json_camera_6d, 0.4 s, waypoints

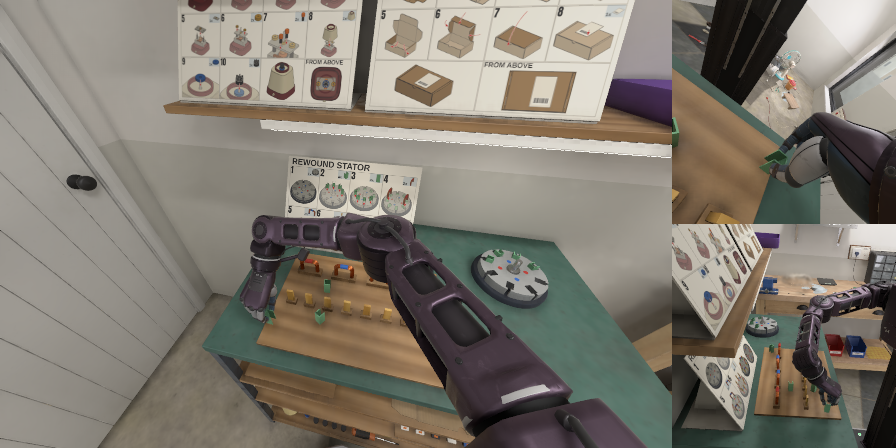R -159 210 529, 0 77 64, -29 61 -74, 5, tips 13 27 104, 13 53 105, 6 36 59, -8 34 53, -18 33 48. Base. Head -7 39. Camera 1418, 0 -77 -63
{"arm": {"position": [-0.159, 0.210, 0.529], "rotation": [0.956, 0.185, -0.226, -0.293, 0.608, -0.738], "gripper": 0.005, "thumb": [0.013, 0.027, 0.104], "index": [0.013, 0.053, 0.105], "middle": [0.006, 0.036, 0.059], "ring": [-0.008, 0.034, 0.053], "little": [-0.018, 0.033, 0.048]}, "base": [0.000, 0.000, 0.000], "head": [-0.127, 0.687]}

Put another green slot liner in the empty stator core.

{"arm": {"position": [-0.121, 0.165, 0.500], "rotation": [0.916, 0.252, -0.312, -0.401, 0.596, -0.696], "gripper": 0.000, "thumb": [0.013, 0.032, 0.103], "index": [0.013, 0.048, 0.104], "middle": [0.006, 0.036, 0.057], "ring": [-0.008, 0.034, 0.051], "little": [-0.018, 0.034, 0.045]}, "base": [0.000, 0.000, 0.000], "head": [-0.125, 0.689]}
